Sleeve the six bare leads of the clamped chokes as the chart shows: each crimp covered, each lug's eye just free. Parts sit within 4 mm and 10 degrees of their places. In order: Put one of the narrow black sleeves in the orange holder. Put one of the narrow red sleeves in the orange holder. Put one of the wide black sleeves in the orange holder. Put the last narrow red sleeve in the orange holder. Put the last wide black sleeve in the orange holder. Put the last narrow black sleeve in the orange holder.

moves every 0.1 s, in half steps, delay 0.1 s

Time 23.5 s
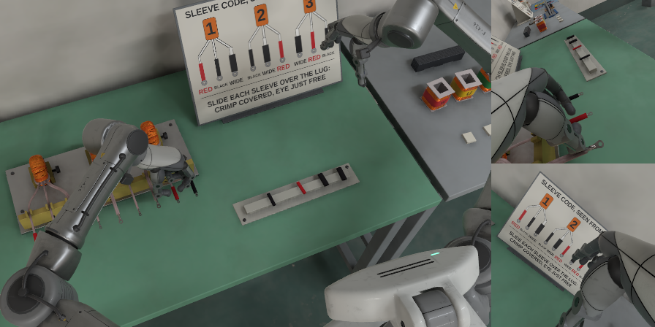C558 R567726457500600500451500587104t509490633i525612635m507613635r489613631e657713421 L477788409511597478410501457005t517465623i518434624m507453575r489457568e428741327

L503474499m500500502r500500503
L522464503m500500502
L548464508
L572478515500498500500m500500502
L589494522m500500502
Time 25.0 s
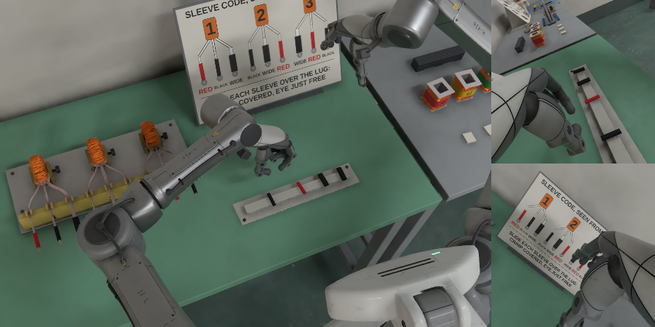C558 R567726457500600500451500587104t509490633i525612635m507613635r489613631e656713421 L540787425511596476410499456008t517466622i518431624m507453580r489457571e458741358

L587510518e566502538
L578510517
L565508515
L551506510
L537504506
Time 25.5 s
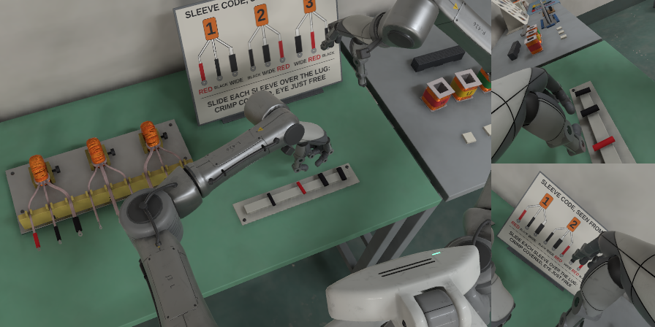C558 R567726457500600500451500587104t509490633i525612635m507613635r489613631e656713421 L561790431511597476411499455008t517466622i518431624m507453580r489457571e474742366

L525502505500498500500
L513500502
L504498498
hold
hold
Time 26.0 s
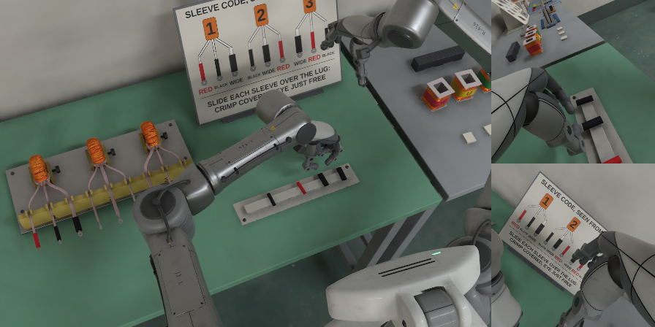C558 R567726457500600500451500587104t509490633i525612635m507613635r489613631e656713421 L564791431511597476411499455008t517466622i518431624m507453580r489457571e477742368

L502508489
L506518480
L507522478
L507520478
L504518483
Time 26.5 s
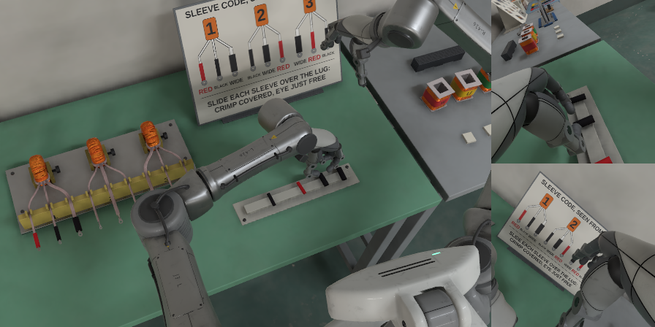C558 R567726457500600500451500587104t509490633i525612635m507613635r489613631e656713421 L566795428511597476411499455008t517466622i518431624m507453580r489457571e476745366

L503516488t500499500i500502500
L502510494t500496500i500505500
L499504497
Lt501496500i501505500
Lt501496500i501505500
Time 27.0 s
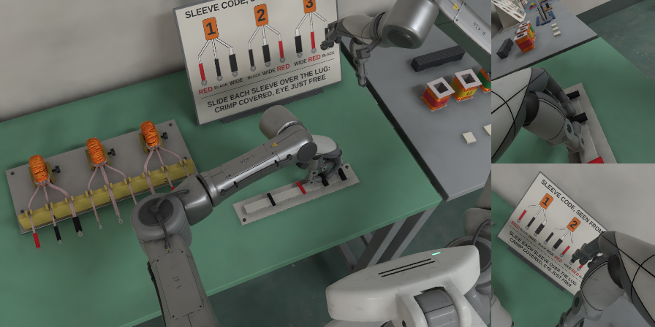C558 R567726457500600500451500587104t509490633i525612635m507613635r489613631e656713421 L566798427511597476411499455002t517463622i519436624m507453580r489457571e476747366

L499500497t501496500i501505500
L499500497502500501500t500499500i500501499
Lt500496499i500504498m500500499r500500499
Lt500496498m500500497r500500497
L498498496t500495498i500505498
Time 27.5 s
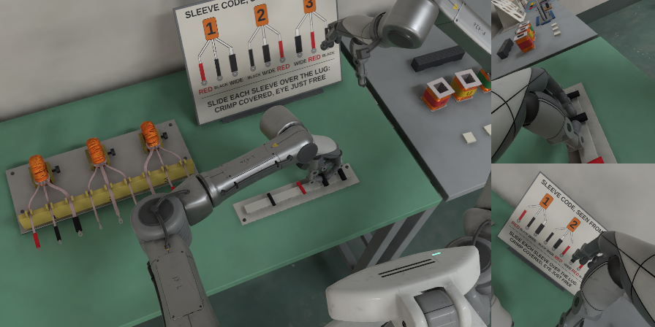C558 R567726457500600500451500587104t509490633i525612635m507613635r489613631e656713421 L566798427511597477411499455000t518462622i519438624m507453579r489457570e476747366

L498488496m500500497r500500497
L496478495t500496499m500500497r500500497
L482466490t500495499m500500497r500500497
L464458482t500496499i500503499m500500497r500500497
L439470473497504498500t500497499i500502499m500500497r500499498e449482482
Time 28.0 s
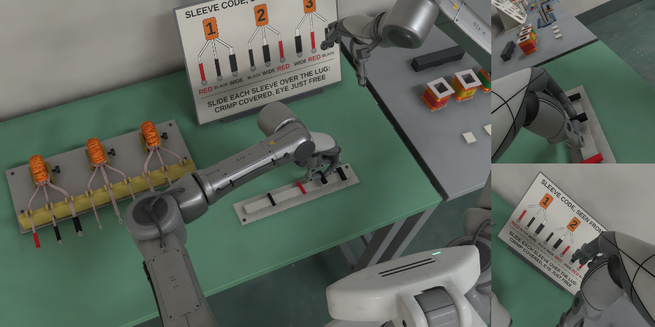C558 R567726457500600500451500587104t509490633i525612635m507613635r489613631e656713421 L562792425511597477411499455000t518461622i519439623m507453574r489457565e471744365

L419484466495506497500t500496499i501503499r500499498e437496469
L408492464492506497500t500495498i501504498m500499497e437504464
L405494462489508498500t500494498i501505498r500499498e441504462
L408494461489510498500t500494497i501506497m500499497r500499498e447502464
L408494461489510498500t500493497r500499498e450498463
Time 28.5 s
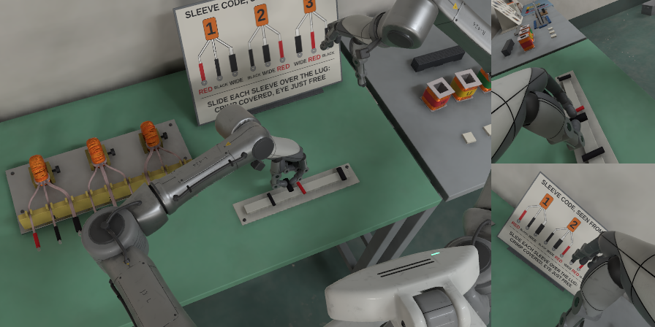C558 R567726457500600500451500587104t509490633i525612635m507613635r489613631e656713421 L538789415512595471408499461000t518460622i519439623m507452570r489455562e453743354

L407494463489508498500t500493497r500499498
L406494460489508498500t500493497i501507497m500500499
L406494460489510498500t500493497r500499499
L408494461489510498500
L408494461489508498500
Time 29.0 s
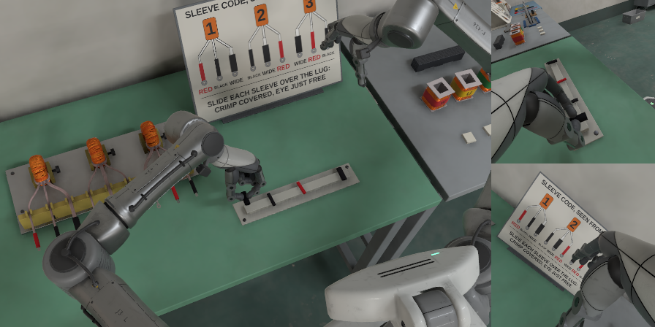C558 R567726457500600500451500587104t509490633i525612635m507613635r489613631e657713421 L513788405511592462405499468000t518460622i519439623m507452568r489453560e440743342

L407494463489508498500t500492497e468490466
L407494463489510498500
L409494462489510498500
L414494463489508498500
L419494466492508497500
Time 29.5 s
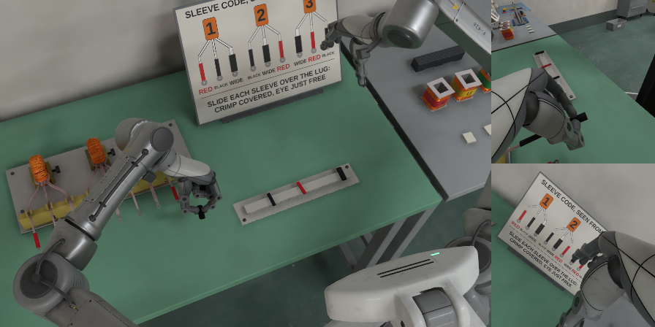C558 R567726457500600500451500587104t509490633i525612635m507613635r489613631e657713421 L488786394511588454403499475000t518460622i519439623m507452568r489453560e431741331

L427496472494506498500
L439498480e489490485
L451500491
L464500500t500494498i501506498
L477502506t500496499i500503499
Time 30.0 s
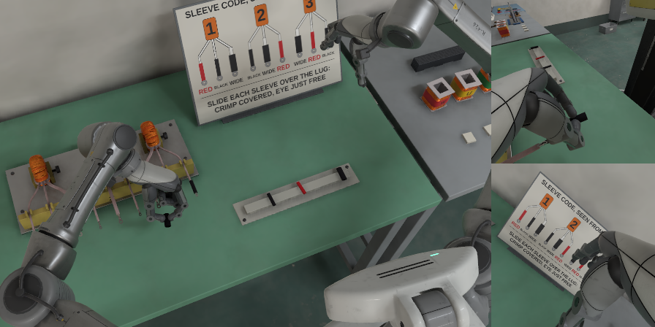C558 R567726457500600500451500587104t509490633i525612635m507613635r489613631e657713421 L473786390511587452403499477000t518460622i519439623m507452568r489453560e427740327

L488502511t500497499i500502499m500500502r500501502
L495502507t500497499m500500503r500501503
Lt500497499
Lt500497499m500501502r500501502
hold
hold
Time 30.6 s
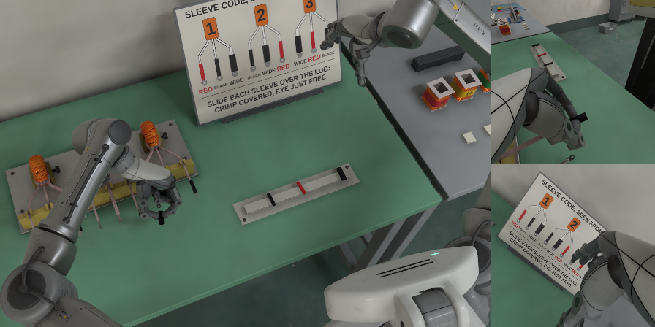C558 R567726457500600500451500587104t509490633i525612635m507613635r489613631e657713421 L471787392510587452403499478000t518461622i519439624m507453571r489455563e428740328

L498498506499500502500
L495498514
L494500513
L495500507500500500500
L499500502
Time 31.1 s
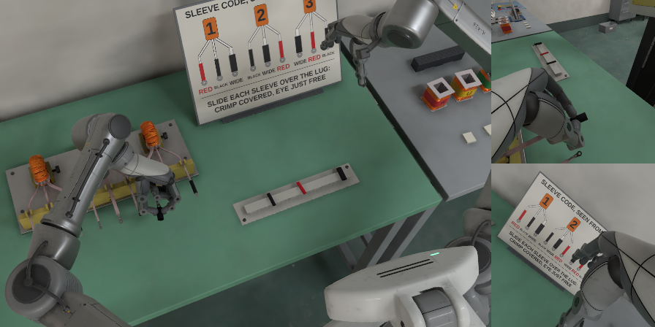C558 R567726457500600500451500587104t509490633i525612635m507613635r489613631e657713421 L470787395510586451403498478000t518461622i519439624m507453571r489455564e430740331

L502500501
L502502501
L503502499502498501500
L502502497511490502500
L501500496521484505500
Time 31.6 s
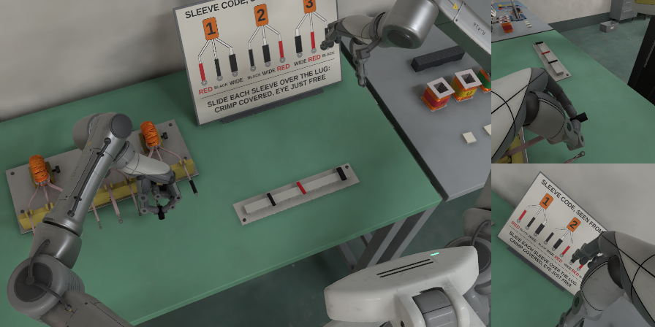C558 R567727457500600500451500587104t509490633i525612635m507613635r489613631e657713421 L471788396510588454403498474000t518461622i519439624m507453571r489455564e429740329

L501498496525480505500
L501498496524480507500t500496498m500500501
L498498499522482507500t500495498i501504499m500499500
L499498502518486505500t500496498i501503499r500499499e486498471
L499498502511492502500t499497499
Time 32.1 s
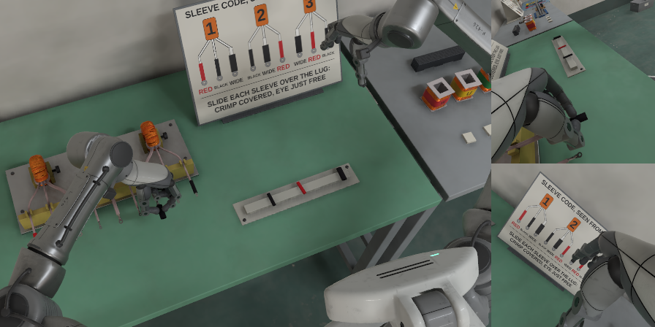C558 R567726457500600500451500587104t509490633i525612635m507613635r489613631e657713421 L470788397510596475409499458000t518461622i519439624m507452571r489455563e423740317

Lt499496498i500502499r500500501
Lt500496499
Lt499496499m500500501
Lt500495498i501504498
L498498503501500498500t500494498i501505498m500500499r500499498
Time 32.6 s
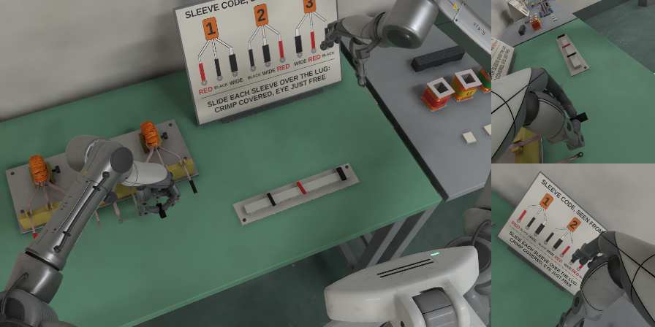C558 R567726457500600500451500587104t509490633i525612635m507613635r489613631e657713421 L470788397510597476410499457000t518460622i519439624m507452572r489455564e422740316

L494498508502500494500t500494498m500500497r500499497
L494498508502500494500t500494498i501506498
L494498508502500497500t500494498m500500498r500499498
L494500513502500497500t500494497
L493500514503500495500t500493497m500499499
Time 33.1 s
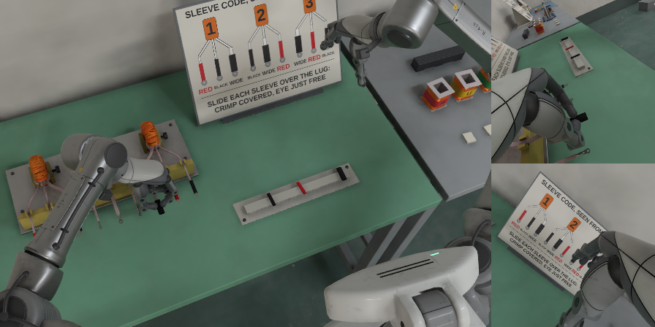C558 R567726457500600500451500587104t509490633i525612635m507613635r489613631e657713421 L469788401514596478410504457000t518460622i520439624m507452569r489453561e423741318

L492498516503500495500t500493497
L492498516501500496500t500493497
L493500514502500497500t500494497
L493500510502500497500t500495498i500504498
L495498507t500498499i500501499
